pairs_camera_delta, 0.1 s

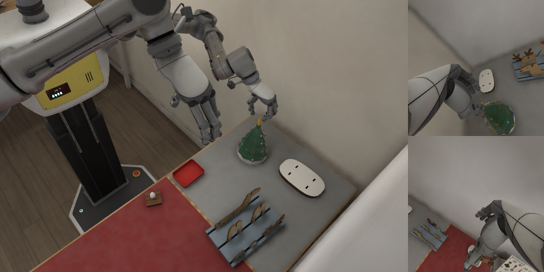R -19 -42 621, -2 62 78, 67 59 -45, 104, tips 9 -10 133, 25 112 135, 7 113 135, -11 113 131. L 211 -81 1122, -2 62 78, -89 -37 27, 34, tips 15 -26 134, 25 -76 135, 7 -76 135, -11 -77 132. Base. Camera 1111, 2 -62 -78

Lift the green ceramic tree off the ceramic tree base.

R: position x=+0 y=+0 z=+0 rotation rx=+0.0 ry=+0.0 rz=+0.0 | L: position x=+12 y=-10 z=+16 rotation rx=-0.2 ry=-0.6 rz=-1.0 grip=+6 thumb thumb_x=-1 thumb_y=+4 thumb_z=+0 index index_x=+0 index_y=-4 index_z=+0 middle middle_x=+0 middle_y=-4 middle_z=+0 ring ring_x=+0 ring_y=-4 ring_z=+0 | base forward=+0 left=+0 turn_left=+0.0
